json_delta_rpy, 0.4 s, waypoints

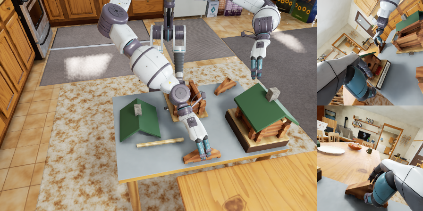R 951 139 64, 21 31 -93, 95 14 26, 37, tips 21 30 153, 30 86 154, 6 87 154. L 555 443 173, 31 14 -94, -89 38 -24, 36, tips 22 -30 153, 30 -86 154, 5 -86 154. Base. Camera 1473 -38 823, -72 -2 -69, -2 100 0

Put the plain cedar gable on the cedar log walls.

{"right": {"position": {"x": 0.5, "y": -1.1, "z": -8.1}, "rotation": {"roll": -0.5, "pitch": 0.4, "yaw": -0.3}, "thumb": {"thumb_x": 0.2, "thumb_y": 0.1, "thumb_z": 0.0}, "index": {"index_x": 0.0, "index_y": 0.5, "index_z": 0.0}, "middle": {"middle_x": 0.0, "middle_y": -0.2, "middle_z": -0.1}}, "left": {"position": {"x": -0.2, "y": 0.3, "z": 0.3}, "grip": 0.31, "thumb": {"thumb_x": 0.2, "thumb_y": 0.0, "thumb_z": 0.1}, "index": {"index_x": 0.0, "index_y": -0.7, "index_z": 0.0}, "middle": {"middle_x": 0.0, "middle_y": 0.1, "middle_z": 0.0}}, "base": {"forward": 0.0, "left": -0.3, "turn_left": 0.0}}
